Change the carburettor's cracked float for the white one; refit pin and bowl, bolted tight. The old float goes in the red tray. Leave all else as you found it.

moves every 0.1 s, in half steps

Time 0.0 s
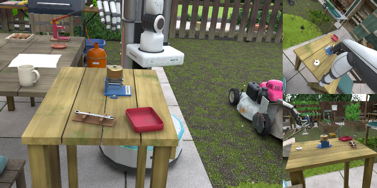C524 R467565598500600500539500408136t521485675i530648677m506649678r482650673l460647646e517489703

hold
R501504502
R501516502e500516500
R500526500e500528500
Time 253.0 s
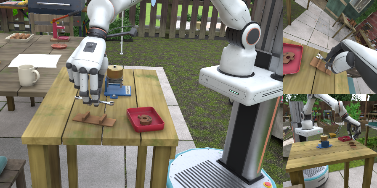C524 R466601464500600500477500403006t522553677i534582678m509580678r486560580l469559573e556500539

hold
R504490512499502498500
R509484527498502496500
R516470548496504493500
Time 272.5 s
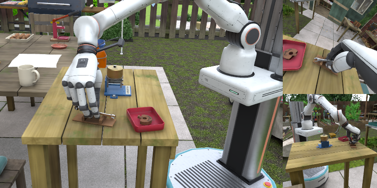C524 R466614465516598493484496401000t521558676i533580677m509576677r486559585l470557577e544513539

R502502504
R502502504
R504502503
hold
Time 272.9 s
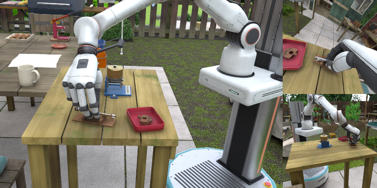C524 R466614465516599493484496401000t521558676i533580677m509576677r486559585l470557577e544513539

hold
R501498502
hold
hold
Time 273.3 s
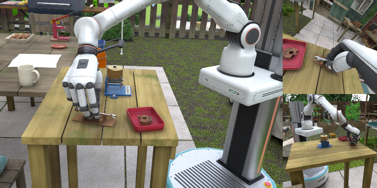C524 R466615465516599493484496401000t521558676i533580677m509576677r486559585l470557577e544513539

hold
Rt500498500i500501500m500502500r500500502l501500502
Rt500494501i501503501m500506501r500501504l500500504
Rt500491501i501504501m500508501r500500505l500500504
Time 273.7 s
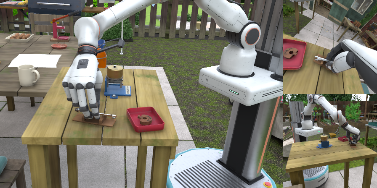C524 R466615465516598493484496401002t521556676i533581678m509578677r486559587l470557579e544513539

Rr499500504l500500504
Ri500502500
Rr500499502l500499502
Rt500499500r500499502
hold
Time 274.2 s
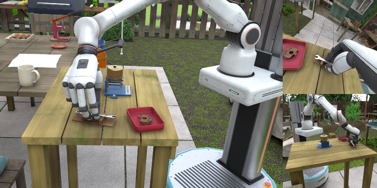C524 R466615465516598493484496401014t521548677i534584678m509584678r486558593l469556584e544513539

Rr500499502l501499501
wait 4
R503498501501500502500t500497500i500503500m500503500
R503498501502500504500
R504498500504500507500t500498500
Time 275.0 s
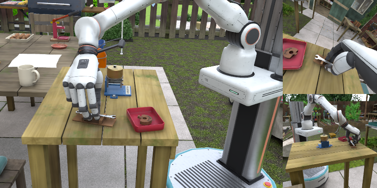C524 R466615465515599494484496401017t521547677i534586678m509586678r486557594l470555585e545512539

R504498498504502512500
R505496497504502512500
R506496499506500512500
R504498500506500512500
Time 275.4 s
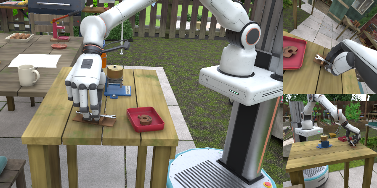C524 R467615465506600498483499401020t521546677i534587678m509587678r486557594l470555585e548508538

R504496498504500512500
R502496499502500508500
R503498501503500505500
hold
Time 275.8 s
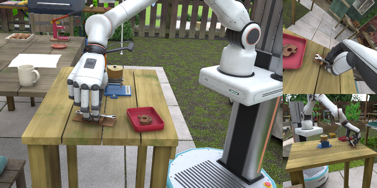C524 R467614465500600500483500401020t521546677i534587678m509587678r486557594l470555585e551505538

hold
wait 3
Rt500505500i500495500m500494500
hold
Rt500505500i500494500m500494500
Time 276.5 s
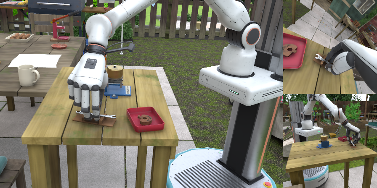C524 R467614465500600501483500401013t521549677i534584678m509583678r486557594l470555585e551505538

Rt500505500i500494500m500494500
Ri500494500m500494500
Rt500501499i500498499m500498499
Rt501505498i499498499m500498498r500500499l500500499
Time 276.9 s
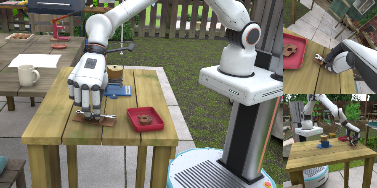C524 R467614465500600500483500401008t521550677i534579679m509579679r486557594l470555585e551505538

Rt501510497i499497498m500497497r500500496l501501497
Rt501511497m500496498l501501496
Ri499496498r500500496l502501496
Rr500500496l501501496
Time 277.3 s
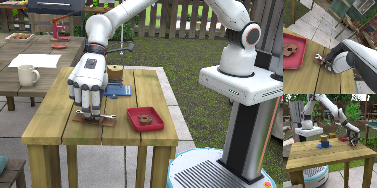C524 R467615465500600501483501401007t522552676i534580678m509580678r486557590l470556581e551505538

Rr500500496
Rr500501496l500501497
Rr500501496l500501497
hold
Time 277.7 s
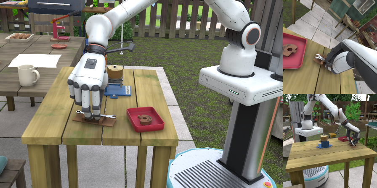C524 R467615465500600501483500401006t522552676i534580678m509580678r486558585l470557577e551505538

Rr500501496l500501497
hold
R501496502r499501497l500501497
R501492502
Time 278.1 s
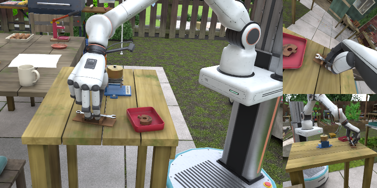C524 R467614465500600501483501401006t522552676i534580678m509580678r486559581l469559573e551505538

R501482502r499502498l500501499
R502468504500502500500
R506452515498502496500
R513436538497504490500
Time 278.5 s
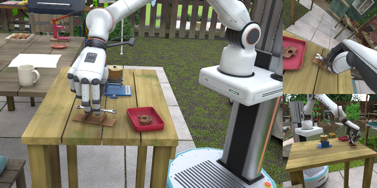C524 R467608466501600500482500402006t522552676i534580678m509580678r485560579l469560572e553502539

R519428558498506488500
R524432571497506486500
R528438580496506484500
R528440585495506482500
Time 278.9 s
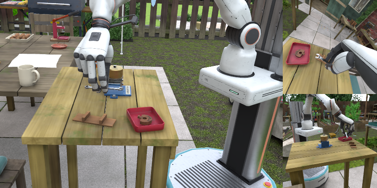C524 R471596478509600497478499402006t522552676i534580678m509580678r485560579l469560572e559493548

R528442585495506482500
R529446586495506482500
R531458590498506483500
R533472593498506483500
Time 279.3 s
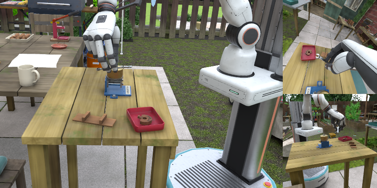C524 R479583498520598492472498404006t522552676i534580678m509580678r485560579l469560572e565487557

R535484597495506482500
R535494601495506482500
R533504593496506484500
R528512576497504486500
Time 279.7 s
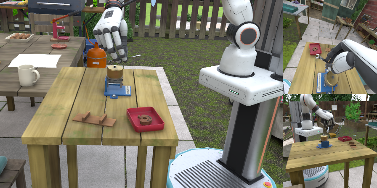C524 R486581519530594486466497406006t522552676i534580678m509580678r485560579l469560572e569484565

R519516549
R509514522500500496500
R505508504
hold
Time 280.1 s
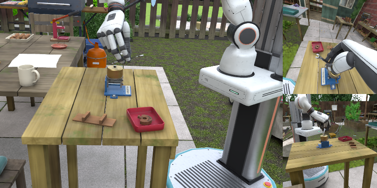C524 R489584525534593484465497406006t522552676i534580678m509580678r485560579l469560572e568484567

R500498500502498499500
hold
R503500501
hold
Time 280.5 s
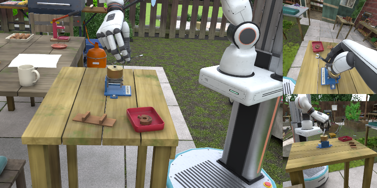C524 R489584525534593485466497406006t522552676i534580678m509580678r485560579l469560572e567485567

R503498501
hold
hold
R502502499497496499500
R502508499496494500500
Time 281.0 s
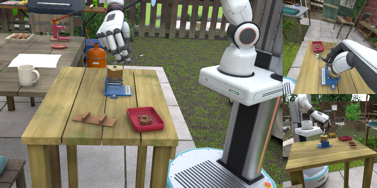C524 R489584525535593485467497406006t522552676i534580678m509580678r485560579l469560572e567485567

R502510499497496499500
R503506501
R503502501
R505500502
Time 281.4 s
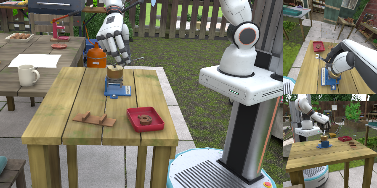C524 R489586525535592485469496405006t522552676i534580678m509580678r485560579l469560572e565486567

R506498499
R504498495
R504498498t500509498i500497500m499495498r500501500
R505498502
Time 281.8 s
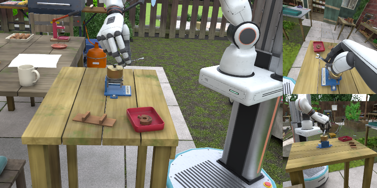C524 R489586524535592485469496405007t521552676i534580678m509579678r485560579l469560572e566486567

hold
R504498498
R505498497
R506498499
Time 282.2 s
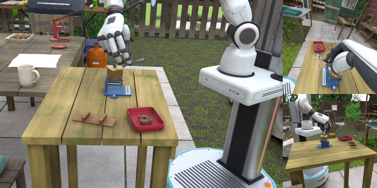C524 R490586524535592485469496405007t521552677i534580679m508580678r486561580l469560572e566486567

hold
Ri499496498m500495498
hold
hold
